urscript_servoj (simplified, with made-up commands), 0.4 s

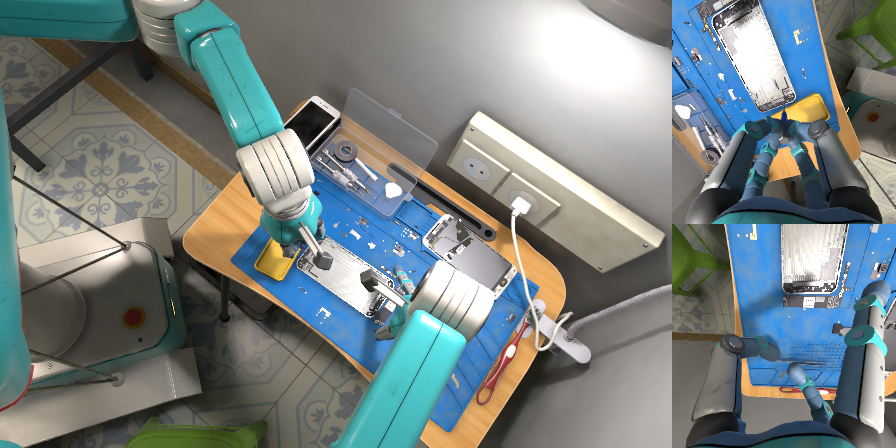R joints 104 59 -77 76 94 -85 48, 640 -271 80, 0 0 -100, 99 -14 0, 16, tips 0 -15 111, 93 0 111, 0 14 111, -95 0 110. L joints 110 15 -67 75 -101 92 -39, 524 -88 99, 8 -5 -100, -51 -86 0, 3, tips 0 8 122, 8 0 123, 0 -8 123, -9 0 123. Torso joints 44. Base. Camera 474 -329 785, 15 33 -93, 95 -30 5
right: servoj([1.8179, 1.0321, -1.3479, 1.3296, 1.6429, -1.4776, 0.8410])
right: rq_move(223)
right: set_thumb([0.000, -0.015, 0.111])
right: set_index([0.093, 0.000, 0.111])
right: set_middle([0.000, 0.014, 0.111])
right: set_ring([-0.095, 0.000, 0.110])
left: servoj([1.9285, 0.2637, -1.1723, 1.3026, -1.7652, 1.6055, -0.6792])
left: rq_move(248)
left: set_thumb([0.000, 0.008, 0.122])
left: set_index([0.008, 0.000, 0.123])
left: set_middle([0.000, -0.008, 0.123])
left: set_ring([-0.009, 0.000, 0.123])
set_torso([0.044])
set_base([0.000, 0.000, 0.0000])

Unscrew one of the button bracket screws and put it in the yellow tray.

right: set_index([0.096, 0.000, 0.108])
right: set_middle([0.000, 0.015, 0.111])
right: set_ring([-0.096, 0.000, 0.108])
left: servoj([1.9616, 0.2794, -1.2243, 1.2989, -1.7211, 1.5587, -1.6055])
left: rq_move(255)
left: set_thumb([0.000, -0.001, 0.117])
left: set_index([-0.008, 0.003, 0.113])
left: set_middle([0.002, 0.007, 0.113])
left: set_ring([0.008, 0.003, 0.113])
set_base([0.000, 0.000, 0.0004])
